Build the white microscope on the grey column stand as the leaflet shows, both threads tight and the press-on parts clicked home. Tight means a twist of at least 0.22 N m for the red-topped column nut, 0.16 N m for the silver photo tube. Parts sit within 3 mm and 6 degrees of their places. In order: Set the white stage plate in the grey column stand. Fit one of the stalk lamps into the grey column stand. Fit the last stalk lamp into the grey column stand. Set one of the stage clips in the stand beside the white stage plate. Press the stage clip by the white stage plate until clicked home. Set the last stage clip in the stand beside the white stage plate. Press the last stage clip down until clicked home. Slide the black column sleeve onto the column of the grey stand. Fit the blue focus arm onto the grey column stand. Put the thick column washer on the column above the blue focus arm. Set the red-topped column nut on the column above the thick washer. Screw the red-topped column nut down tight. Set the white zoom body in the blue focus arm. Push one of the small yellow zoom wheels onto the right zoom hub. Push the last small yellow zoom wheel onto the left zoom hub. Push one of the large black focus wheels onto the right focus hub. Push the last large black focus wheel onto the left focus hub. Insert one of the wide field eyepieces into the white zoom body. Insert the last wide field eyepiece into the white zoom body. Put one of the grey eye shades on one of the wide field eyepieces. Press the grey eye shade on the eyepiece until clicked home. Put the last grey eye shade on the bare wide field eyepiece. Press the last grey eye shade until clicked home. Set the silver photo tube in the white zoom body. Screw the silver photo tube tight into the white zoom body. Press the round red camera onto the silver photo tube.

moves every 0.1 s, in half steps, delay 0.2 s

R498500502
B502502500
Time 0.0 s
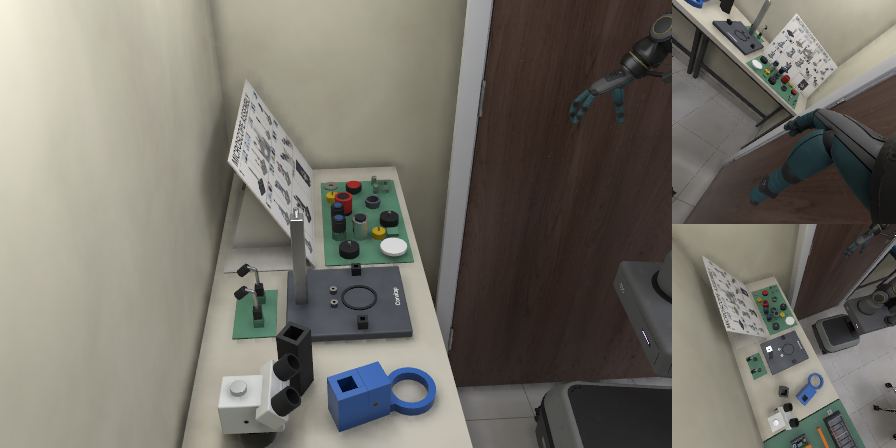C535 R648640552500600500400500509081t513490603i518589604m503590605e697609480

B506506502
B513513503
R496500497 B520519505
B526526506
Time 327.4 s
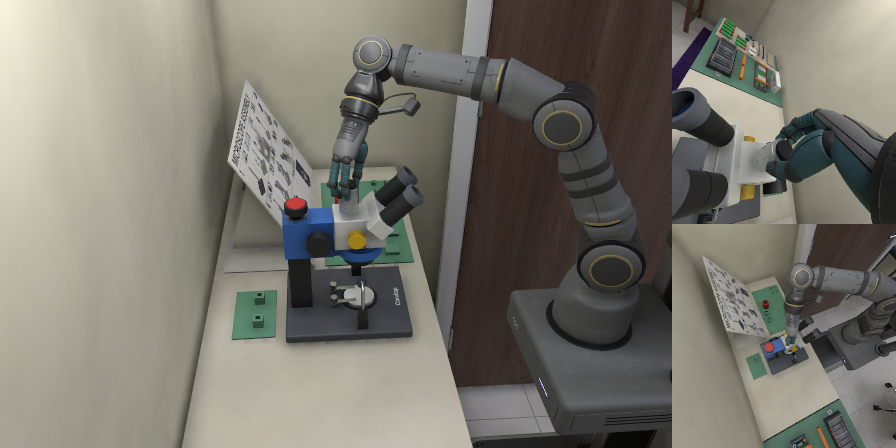C535 R508629464500600497447498415027t511521604i520560605m505560605e590596459

R498508502500500500500t503518495i499491498m501491498
hold
R498506502
hold
R498500500500500500500
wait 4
R500502500500530500500
R500502500500562500500t503522493i498488497m499489497
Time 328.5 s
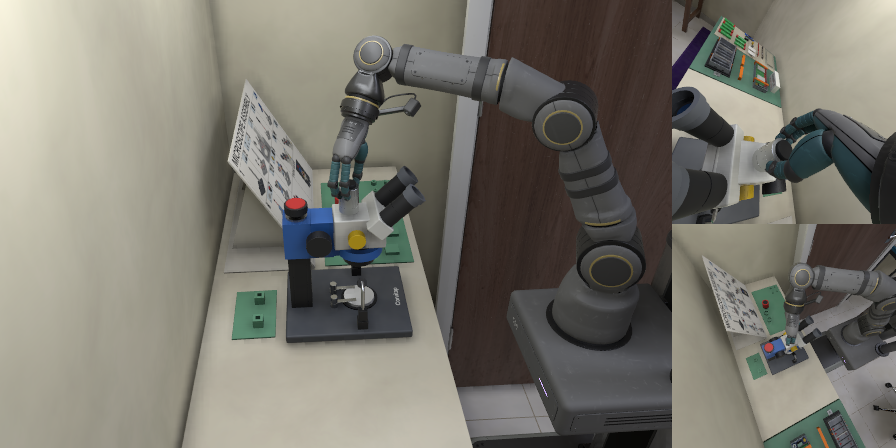C535 R508629464500600498447498415027t512520604i520560605m506560605e590596459

R500502500500594500500t503523493
R500502500500610500500
R500502500500618500500
R500502500500620500500
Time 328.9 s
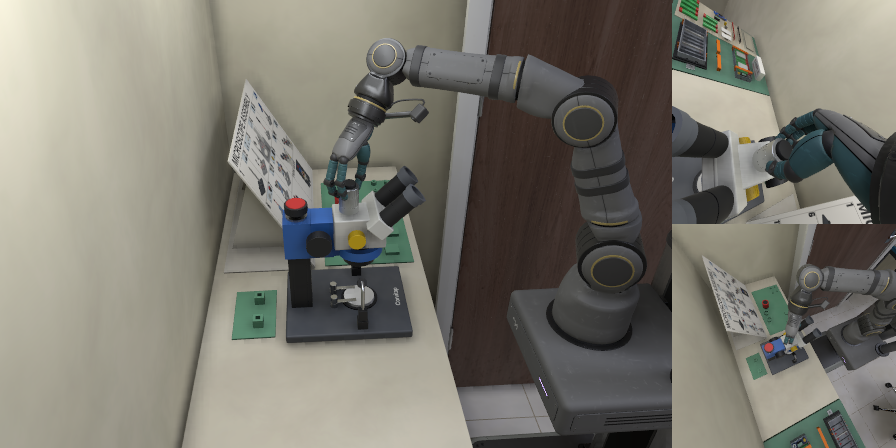C535 R508629463499600498419498441027t512521604i520559605m505560605e602591454

R500502500500620500500
R500502500500620502500m500488496
R500502500502620502500
R498502500502620500500
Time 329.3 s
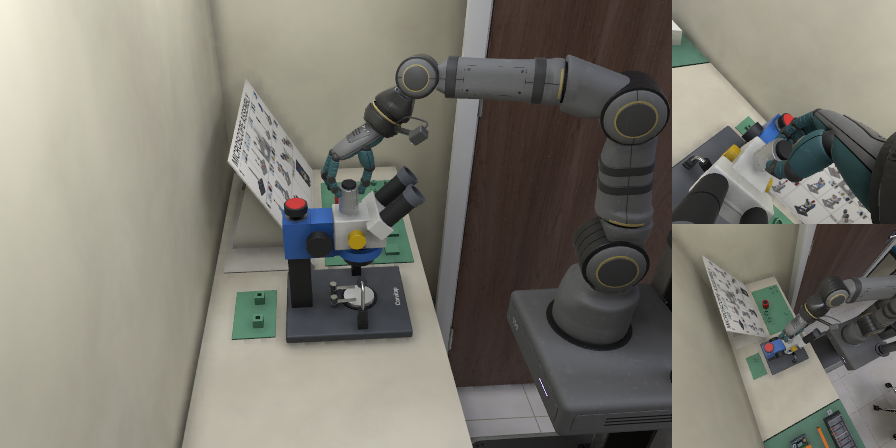C535 R508629463499600499402499519026t512521604i520560605m505560605e612589450

R498502500502622500500
R498502502502622500500
R498502502502622500500
R498502502502620500500
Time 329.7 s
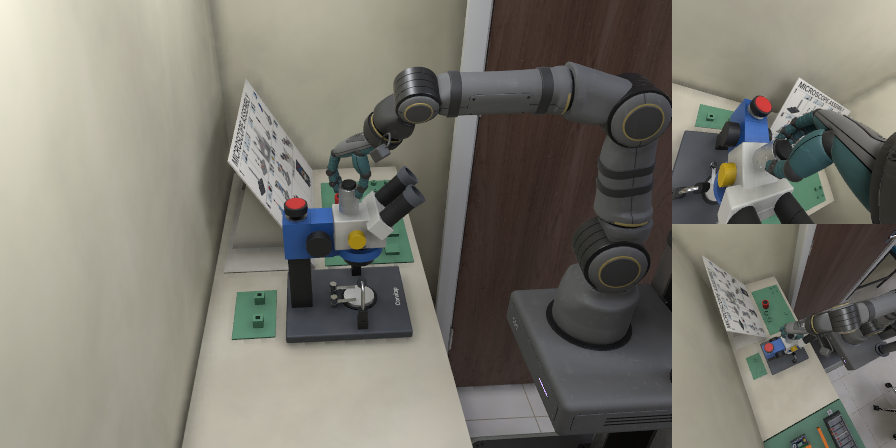C535 R507629463498600500433498574026t513521604i520560605m505560605e604590449

R500502502502612500500
R500502502500598500500t501517495i499490497m500491497
R502502502498568498500t500506499i500497499m500497499
R501502504496536497500t500499500i500501500m500501500
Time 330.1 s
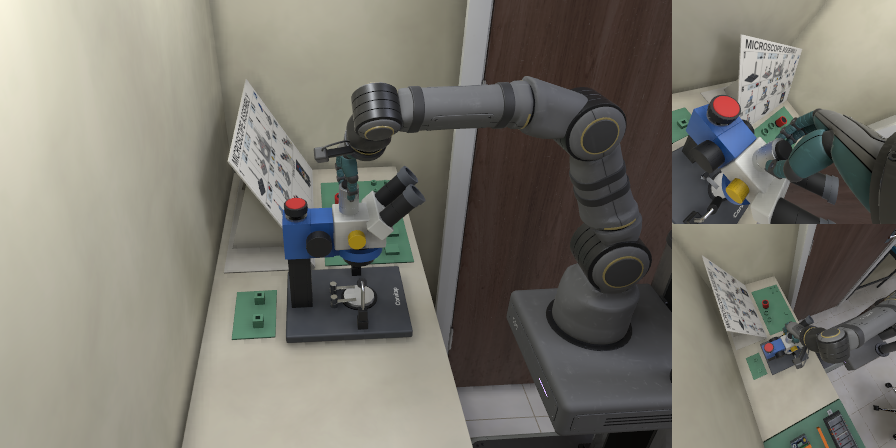C535 R507629463498600502503498600027t513521604i520560605m505560605e586597446

R502502502496494497500t500499500i500502500
R502502502496462497500t500499500i499502500m500502500
R502500502498434498500t500498500i500503500m500503500
R502498502500416500500t500493500i500505500m500506500
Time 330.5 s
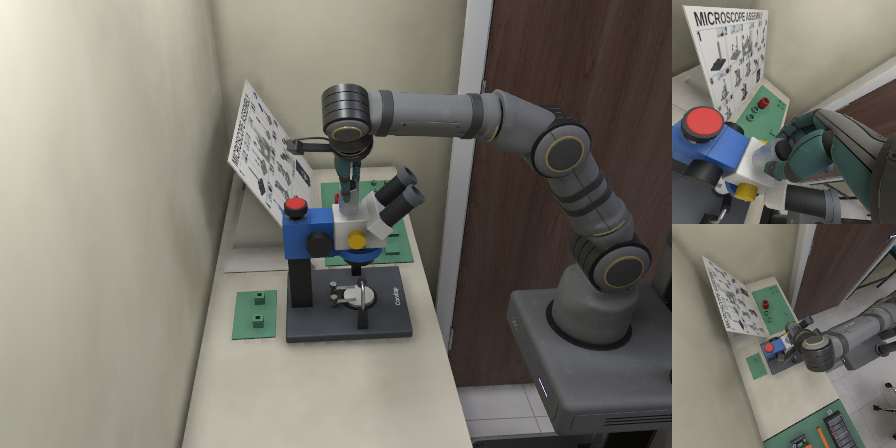C535 R507629463500600500513500599030t513518605i520562605m505561605e584598446

R500498502500398500500t500493500m500504500
R500498502500384500500t500495500i500502500m500502500
R500500500500376500500t500499500
R502498500498374502500
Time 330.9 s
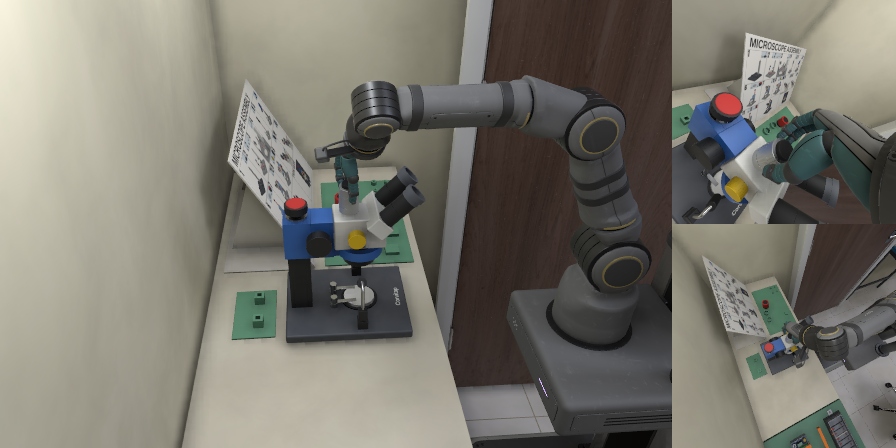C535 R507630463501600500453500588042t513512605i520566605m505566605e599591448

R502498502498374502500
R499498504498374502500
R497498504500374502500
R495496503500374502500
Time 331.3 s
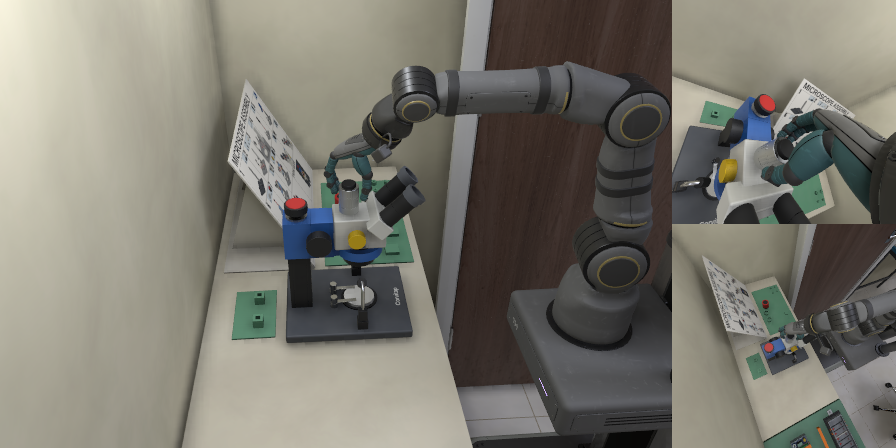C535 R508630463501600500408501539041t513512605i520566605m505566605e611589450

R496496501498372502500
R496498501498372502500
R496498501498372502500
R498498502498374500500
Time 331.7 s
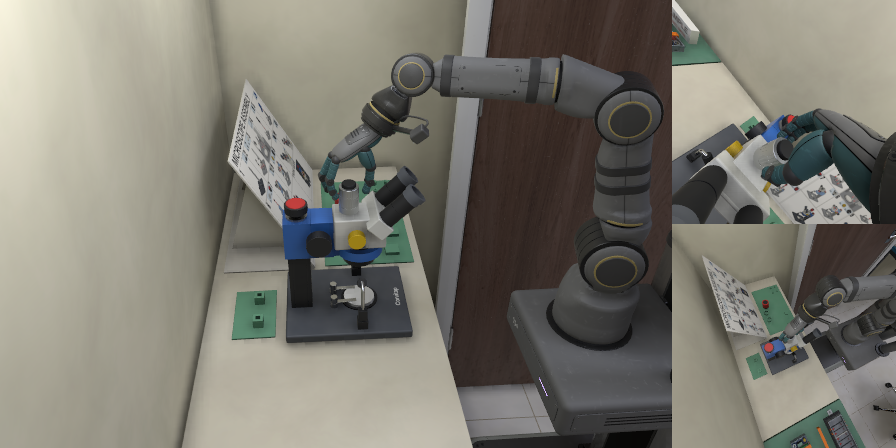C535 R508630463501600501407501464041t513512605i520566605m505566605e603590453

R500500502496382499500
R500500500496394497500t500503500i500497500m500497500
R500500500498418500500t500509500i500492500m500492500
R500500500498442500500t500505500m500490500
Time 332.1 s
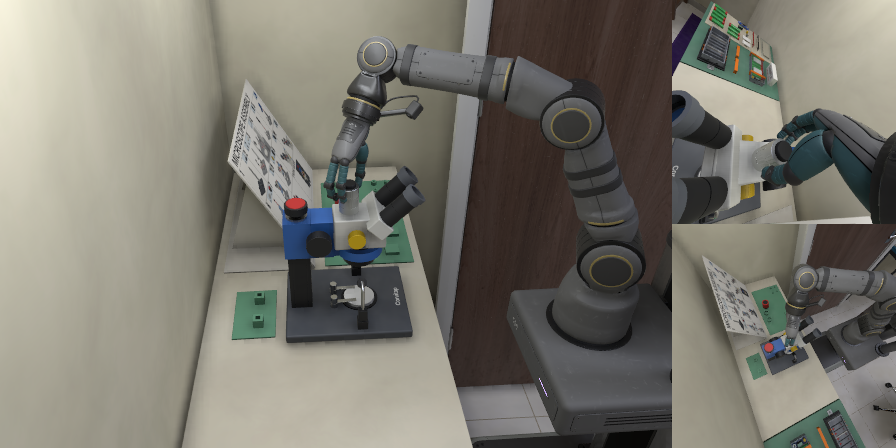C535 R507629463500600501455501411041t513512605i520566605m505566605e586598461

R502502502498468500500t500505500m500495500
Rt500501500i500501500m501500500
R500502502500496498500t500511497i499497499m500497498
R500500500t501519495i499492498m500492497
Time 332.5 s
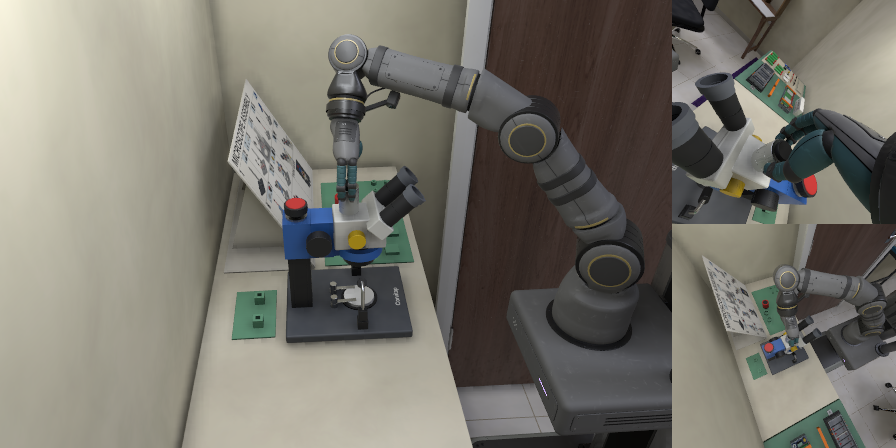C535 R507629463499600500487500401030t513517605i520560605m505559606e578604464

Rt502524492i499488497m500488496
R500498500500506500500
R500498498500532500500t502523493i499488497m500488496
R501498496500564500500
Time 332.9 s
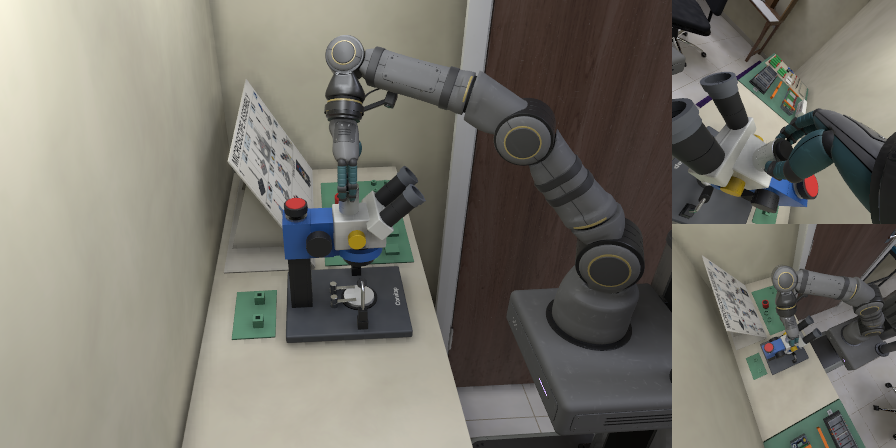C535 R507630464500600500488500401027t513520604i520559605m505559605e578604464

R501498496500594500500m499488496
R500498498500610500500t503524492
R500498498500620500500
R500500498500622500500
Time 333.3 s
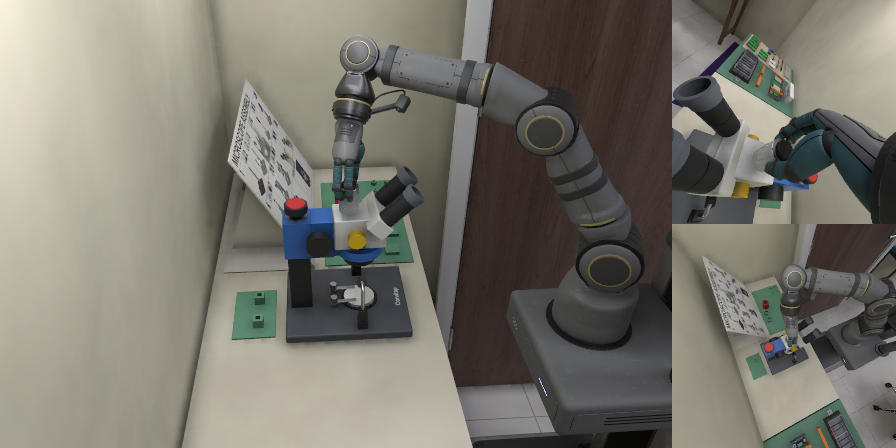C535 R507630463500600500450500413026t512519604i521558605m505559605e591595458

R500500498500624502500
R500500498500624502500t504523493i498490498m500489496
R500500498502622500500
R500500498502622500500
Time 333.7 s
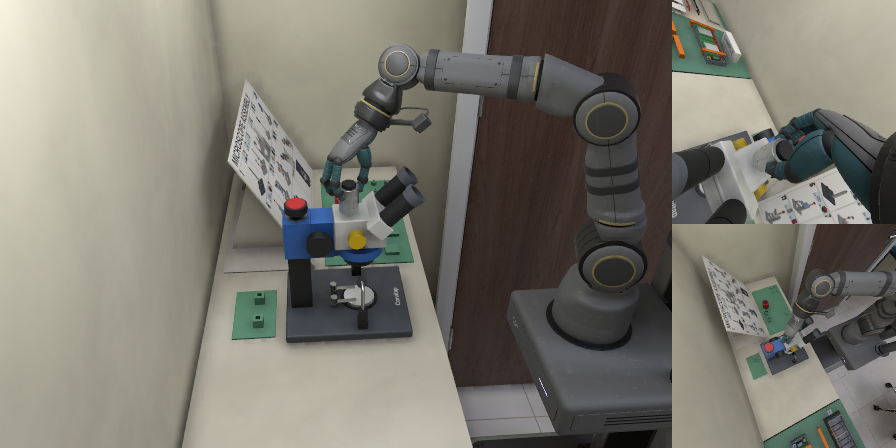C535 R507630463501600500402501479026t512520604i521558605m505559605e607589452

R498500498502622500500t504521494i498489497
R498500500502624502500
R498500500502624502500t503520494
R498500500502624500500
